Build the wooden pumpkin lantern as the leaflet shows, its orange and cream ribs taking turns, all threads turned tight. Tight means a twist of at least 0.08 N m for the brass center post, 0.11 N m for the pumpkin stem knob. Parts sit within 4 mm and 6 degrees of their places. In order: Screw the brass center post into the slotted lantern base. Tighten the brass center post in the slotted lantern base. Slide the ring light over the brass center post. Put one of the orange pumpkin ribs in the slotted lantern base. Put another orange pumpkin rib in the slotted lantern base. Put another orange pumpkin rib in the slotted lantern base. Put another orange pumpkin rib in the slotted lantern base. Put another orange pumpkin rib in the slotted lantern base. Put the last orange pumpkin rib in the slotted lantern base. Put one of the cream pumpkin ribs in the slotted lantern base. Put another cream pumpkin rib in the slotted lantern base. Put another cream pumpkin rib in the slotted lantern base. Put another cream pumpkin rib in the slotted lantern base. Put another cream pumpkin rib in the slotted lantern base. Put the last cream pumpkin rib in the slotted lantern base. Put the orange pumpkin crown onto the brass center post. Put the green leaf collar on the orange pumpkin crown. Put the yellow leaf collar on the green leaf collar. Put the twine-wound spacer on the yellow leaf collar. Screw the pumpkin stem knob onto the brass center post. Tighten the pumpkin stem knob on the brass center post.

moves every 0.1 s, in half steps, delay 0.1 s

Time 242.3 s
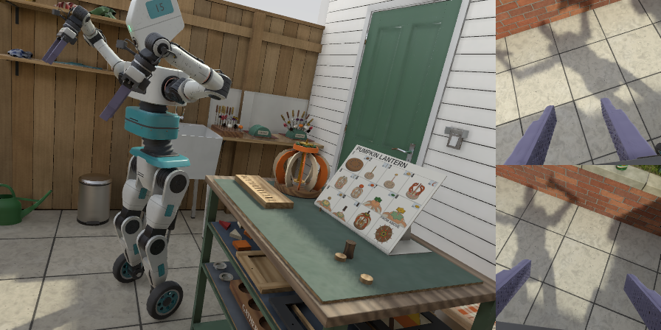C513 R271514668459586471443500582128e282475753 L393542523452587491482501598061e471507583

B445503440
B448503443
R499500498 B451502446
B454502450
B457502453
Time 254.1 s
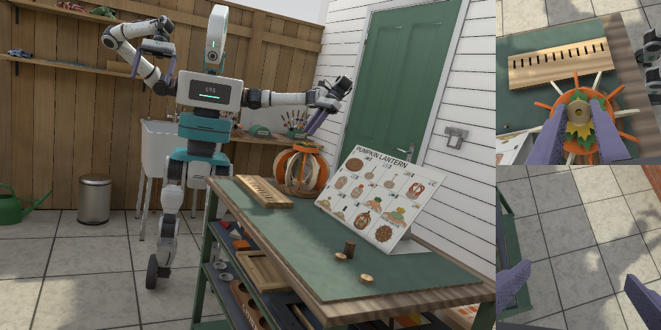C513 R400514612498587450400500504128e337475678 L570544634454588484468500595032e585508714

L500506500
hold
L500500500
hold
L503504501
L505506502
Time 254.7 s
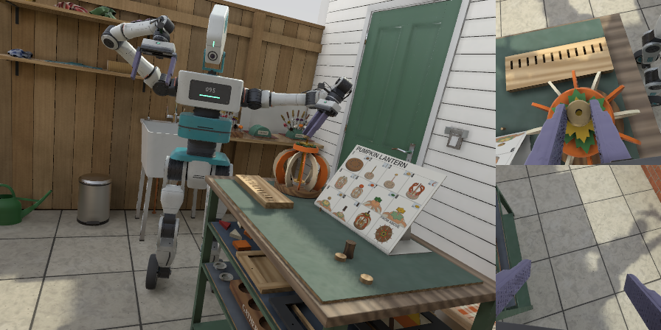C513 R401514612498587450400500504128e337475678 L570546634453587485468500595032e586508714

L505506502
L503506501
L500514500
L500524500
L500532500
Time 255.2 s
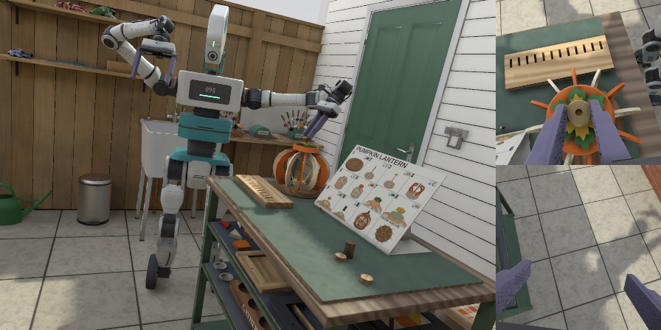C513 R400514612498587450400500504128e337475678 L571547634453587484468500595032e586509715

L500538500
L503538501
L503534501
hold
hold
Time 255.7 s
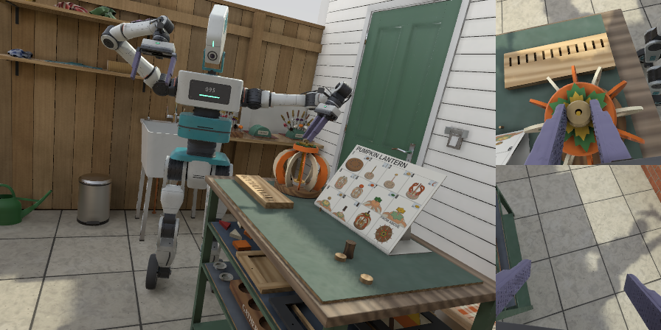C513 R400514612498587450400500504128e337475678 L571550634453587484468501595032e586510716

L497506499e498490501
L497496499e498488496
hold
L496498497
L496504497
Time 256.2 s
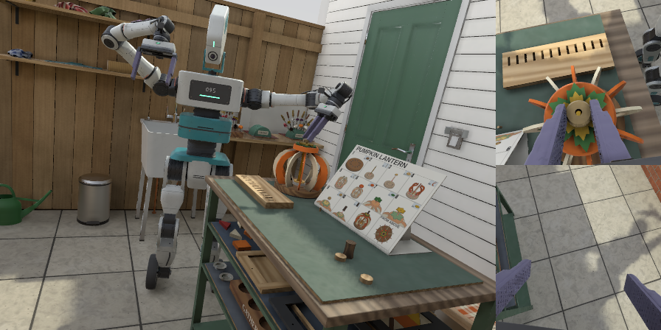C513 R401514612498587450400500504128e337475678 L571550634453587485468499595032e586509716

L496512497
hold
hold
hold
L496504497
L495496498
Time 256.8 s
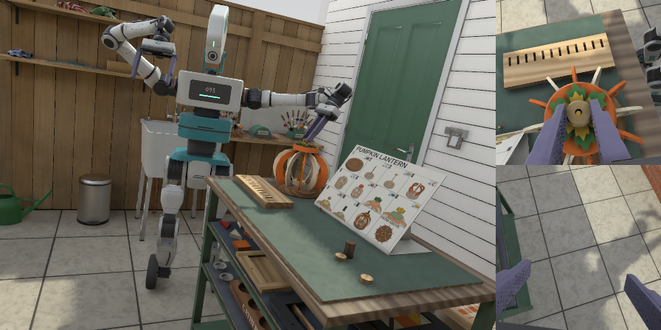C513 R401514612498586450400500504128e337475678 L571550634453587484468500595032e586509716

hold
L494498496
L494506496
L494512496
hold
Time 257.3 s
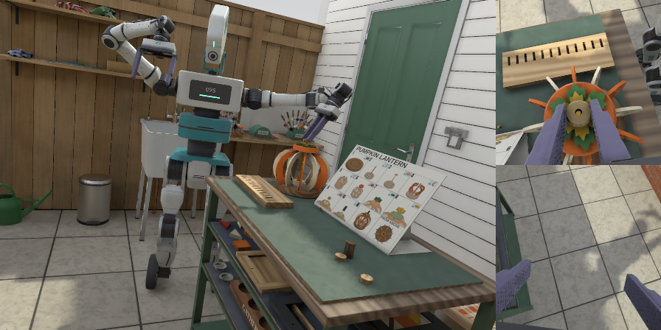C513 R401514612498586450400500504128e337475678 L571550634453587484468500595032e586509716

hold
hold
L494504496
L493496495
hold
L493498495
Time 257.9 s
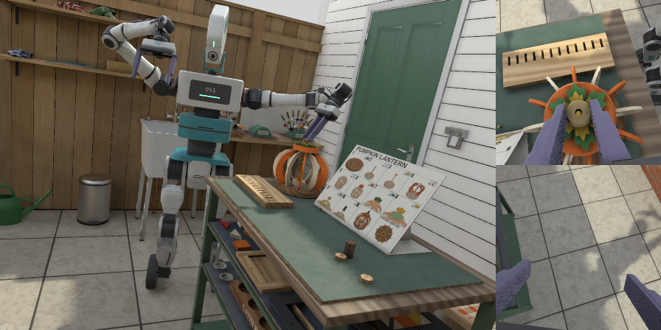C513 R401514612498587450400500504128e337475678 L571550634453587485468499595032e586509715

L495506494
L495512494
hold
hold
hold
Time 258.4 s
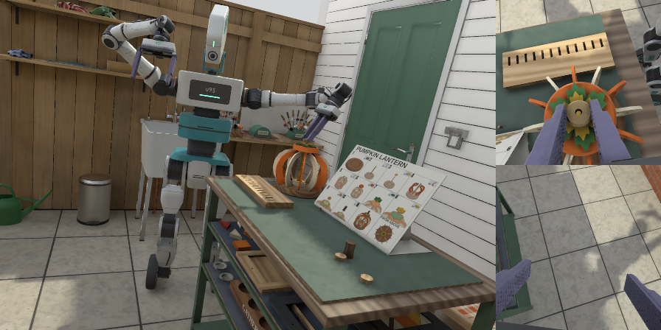C513 R401514613498586450400500504128e337475678 L571550634453587484468500595032e586509715

L496506497
L500500500498500501500
L503498501496500509500
L502496499491500518500
L502498499492500524500
L503500501492500524500
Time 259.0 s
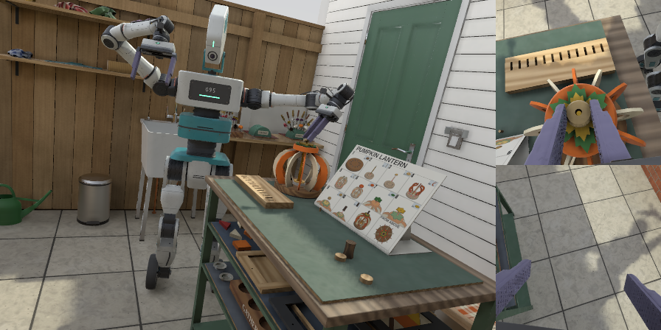C513 R400514612498587450400500504128e337475678 L571550634448583482468501595032e586511717

L500500500494500514500
hold
hold
hold
L503502501501500502500
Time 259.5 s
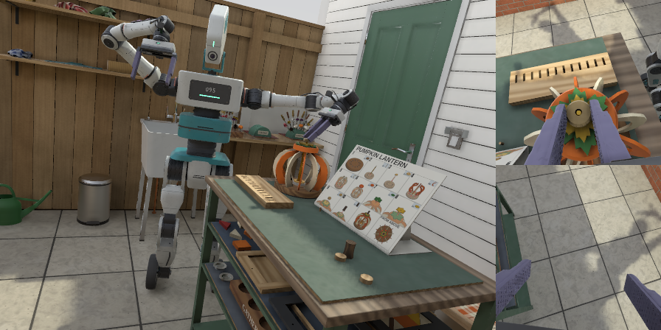C513 R400514612498587450400500504128e337475678 L571550634439576478468501595032e587512718

L501504502
L500508500
L500510500
hold
L500506500
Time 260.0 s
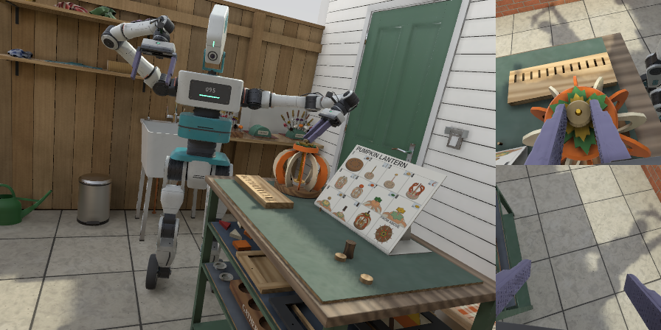C513 R400514612498587450400500504128e337475678 L571551634438575479468501595032e587513718

hold
hold
L500500500
L499496498
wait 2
L500504500
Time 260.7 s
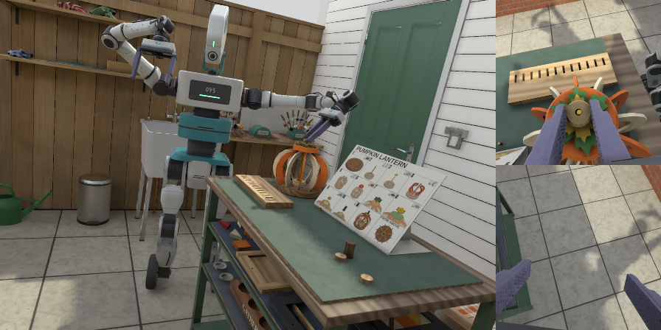C513 R401514612498587450400500504128e337475678 L571550634438576479468500595032e587513717

L500510500
hold
hold
L500502500
L501498502
hold
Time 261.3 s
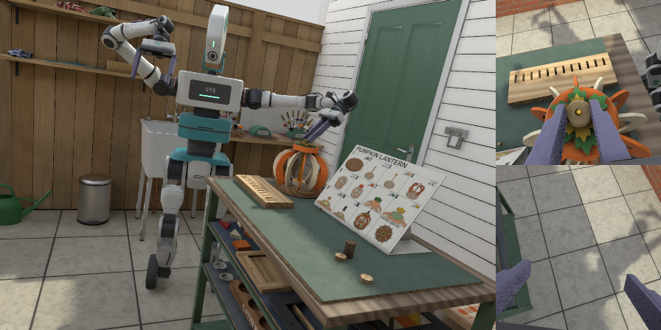C513 R400514612498587450400500504128e337475678 L571551634438575479468500595032e587513717

hold
L500502500
L500508500
hold
hold
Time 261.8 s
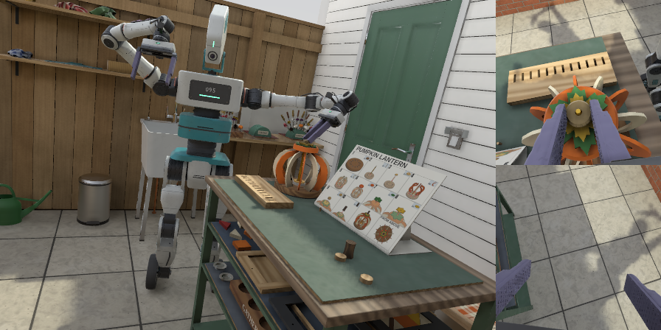C513 R401514612498587450400500504128e337475678 L571552634438576479468500595032e587513718

hold
L500504500
L500506500
hold
hold
L500502500500500500522
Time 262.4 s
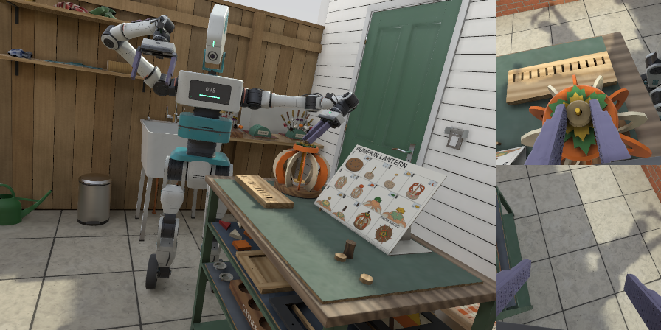C513 R401514612498587450400500504128e337475678 L571552634438575479468500595032e587513718

hold
hold
hold
hold
hold
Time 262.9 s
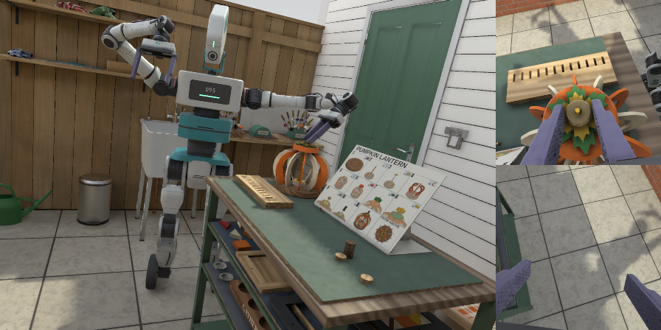C513 R401514612498587450400500504128e337475678 L571553634438575479468500595049e587513718

hold
hold
L500480500
L500460500
L499448498
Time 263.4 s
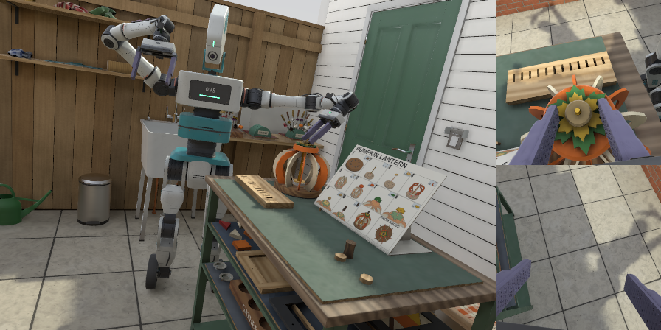C513 R401514612498587450400500504128e337475678 L571551634438575479468500595054e587513718

L496448496501498497503e495476491
L472472485504486491500
L446502473508470485500
L424528465511458481500
L412540459512450480500
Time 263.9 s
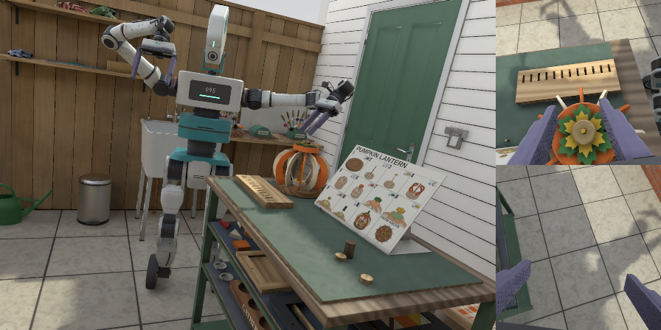C513 R401514612498587450400500504128e337475678 L565543631446580475457500590057e586510718

L406550456513446482500
L403556455516446483500
L404560457518446486500e478458426
L404562461519446488500e465448408
L408562464521448489500e450448393
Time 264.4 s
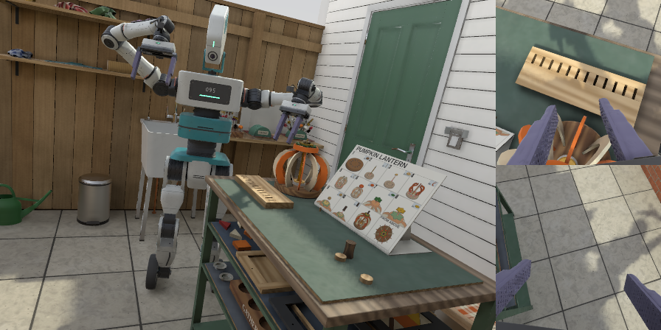C513 R401514612498587450400500504128e337475678 L540556619476592468420500559057e584505710

L410560465522450491500e434454383
L412558468521452494500
L417556473521454494500
L423550476523458497500
L430544477522462500500
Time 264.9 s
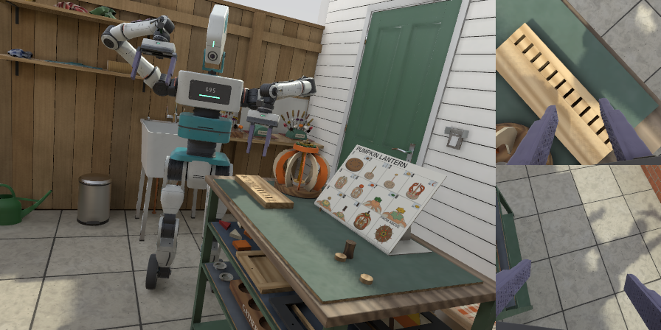C513 R401514612498587450400500504128e337475678 L516573610497598482401501517057e565494679

L439536482521468501500e424510435
L452530489519476502500
L472516494512486501500
hold
hold
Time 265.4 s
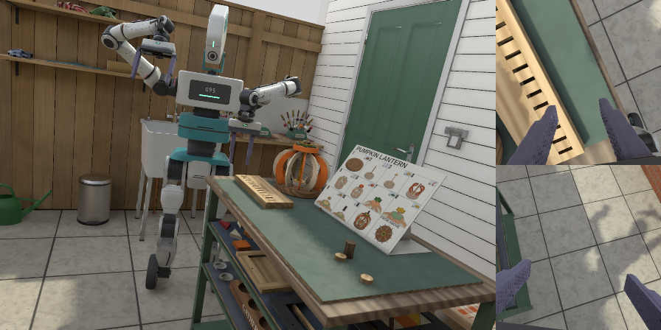C513 R400514612498587450400500504128e337475678 L501582606500600500400500490057e547498662

hold
hold
hold
B500500498
B500500494
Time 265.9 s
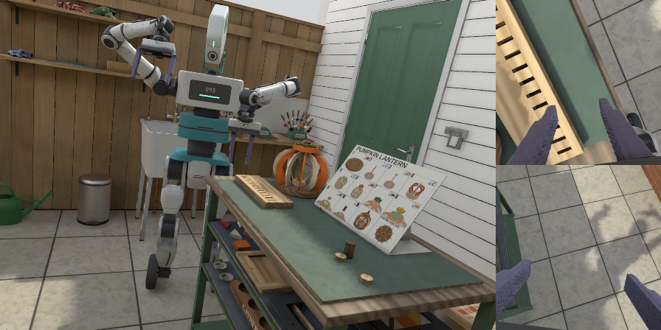C513 R400514612498587450400500504128e337475678 L501582606500600500400500490057e547498663

B500500487
B500500480
R498500501 L497500499 B500500473
B500500467
B500500461
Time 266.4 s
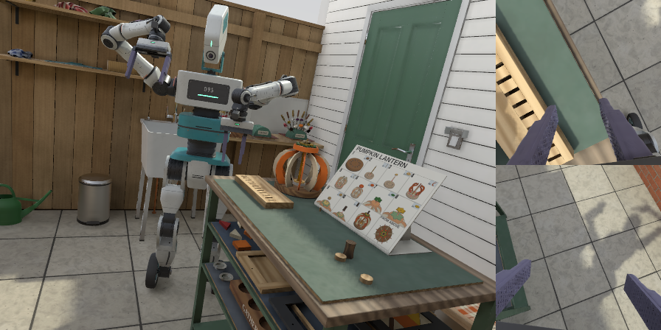C513 R392514616494587450401500511128e334475684 L492582602500600500400500498057e543498657

B500500455
R498500501 B500500449
B500500444
L497500499 B500500439
B500500434
